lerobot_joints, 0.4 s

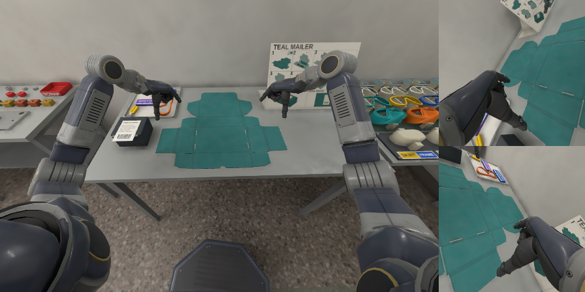R joints 25 70 -39 66 63 -84 -24, 639 -142 139, 6 7 -100, 69 72 9, 72, tips 15 -12 123, 15 106 124, 6 43 75, -10 40 67, -21 38 63. L joints 50 69 -51 85 69 -82 -10, 579 262 141, 7 -5 -100, -86 50 -9, 72, tips 15 12 123, 16 -105 124, 6 -43 74, -10 -40 66, -22 -39 60. Torso joints 412. Base. Head 7 51. Camera 110 9 518, 63 7 -78, 11 -99 0
{"right_j1.pos": 25.0, "right_j2.pos": 70.1, "right_j3.pos": -39.3, "right_j4.pos": 66.2, "right_j5.pos": 63.3, "right_j6.pos": -83.7, "right_j7.pos": -23.8, "right_grip.pos": 75, "right_thumb_x.pos": 15.1, "right_thumb_y.pos": -12.3, "right_thumb_z.pos": 123.0, "right_index_x.pos": 15.3, "right_index_y.pos": 105.5, "right_index_z.pos": 123.8, "right_middle_x.pos": 6.1, "right_middle_y.pos": 43.4, "right_middle_z.pos": 74.9, "right_ring_x.pos": -9.8, "right_ring_y.pos": 40.0, "right_ring_z.pos": 67.3, "right_little_x.pos": -21.4, "right_little_y.pos": 38.1, "right_little_z.pos": 62.8, "left_j1.pos": 50.4, "left_j2.pos": 69.0, "left_j3.pos": -50.7, "left_j4.pos": 85.0, "left_j5.pos": 68.7, "left_j6.pos": -82.4, "left_j7.pos": -10.1, "left_grip.pos": 75, "left_thumb_x.pos": 15.1, "left_thumb_y.pos": 12.3, "left_thumb_z.pos": 123.0, "left_index_x.pos": 15.6, "left_index_y.pos": -105.3, "left_index_z.pos": 123.8, "left_middle_x.pos": 6.0, "left_middle_y.pos": -43.5, "left_middle_z.pos": 74.2, "left_ring_x.pos": -10.1, "left_ring_y.pos": -40.0, "left_ring_z.pos": 66.4, "left_little_x.pos": -21.5, "left_little_y.pos": -39.3, "left_little_z.pos": 59.6, "t1.pos": 412.2, "forward.pos": 0.0, "left.pos": 0.0, "turn_left.pos": 0.0, "pan.pos": 6.6, "tilt.pos": 50.7}

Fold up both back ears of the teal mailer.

{"right_j1.pos": 18.7, "right_j2.pos": 70.7, "right_j3.pos": -39.7, "right_j4.pos": 52.1, "right_j5.pos": 61.9, "right_j6.pos": -75.4, "right_j7.pos": -30.8, "right_grip.pos": 51, "right_thumb_x.pos": 15.3, "right_thumb_y.pos": 3.7, "right_thumb_z.pos": 123.7, "right_index_x.pos": 15.4, "right_index_y.pos": 88.1, "right_index_z.pos": 122.7, "right_middle_x.pos": 6.5, "right_middle_y.pos": 43.3, "right_middle_z.pos": 74.3, "right_ring_x.pos": -9.9, "right_ring_y.pos": 40.0, "right_ring_z.pos": 66.3, "right_little_x.pos": -20.6, "right_little_y.pos": 39.4, "right_little_z.pos": 59.7, "left_j1.pos": 45.3, "left_j2.pos": 66.9, "left_j3.pos": -55.0, "left_j4.pos": 78.5, "left_j5.pos": 59.5, "left_j6.pos": -73.5, "left_j7.pos": -13.4, "left_grip.pos": 45, "left_thumb_x.pos": 15.2, "left_thumb_y.pos": -5.2, "left_thumb_z.pos": 122.2, "left_index_x.pos": 14.8, "left_index_y.pos": -79.6, "left_index_z.pos": 109.8, "left_middle_x.pos": 6.3, "left_middle_y.pos": -43.3, "left_middle_z.pos": 74.6, "left_ring_x.pos": -10.2, "left_ring_y.pos": -40.0, "left_ring_z.pos": 66.9, "left_little_x.pos": -21.3, "left_little_y.pos": -39.4, "left_little_z.pos": 59.5, "t1.pos": 412.2, "forward.pos": -0.1, "left.pos": -0.2, "turn_left.pos": 0.0, "pan.pos": 6.6, "tilt.pos": 50.7}
